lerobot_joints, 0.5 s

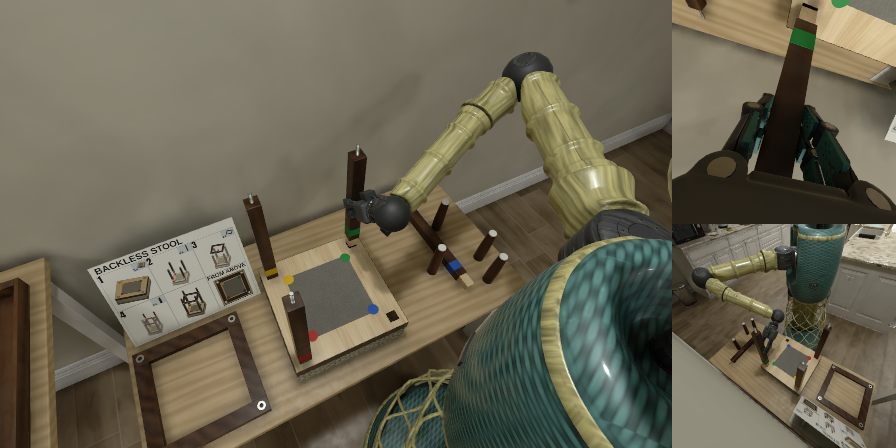R joints 93 62 59 138 26 92 -62, 607 -320 344, 63 -39 -67, 52 85 0, 38. Torso joints 626. Base. Camera 277 291 1181, 33 -50 -80, -83 -56 1
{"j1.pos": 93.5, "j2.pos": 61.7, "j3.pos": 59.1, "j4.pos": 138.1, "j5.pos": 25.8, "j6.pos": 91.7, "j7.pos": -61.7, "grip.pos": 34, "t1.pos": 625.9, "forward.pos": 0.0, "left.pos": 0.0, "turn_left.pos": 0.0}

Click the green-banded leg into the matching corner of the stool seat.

{"j1.pos": 92.7, "j2.pos": 61.4, "j3.pos": 58.4, "j4.pos": 137.6, "j5.pos": 24.4, "j6.pos": 91.2, "j7.pos": -60.7, "grip.pos": 25, "t1.pos": 626.1, "forward.pos": 0.1, "left.pos": 0.0, "turn_left.pos": 0.0}
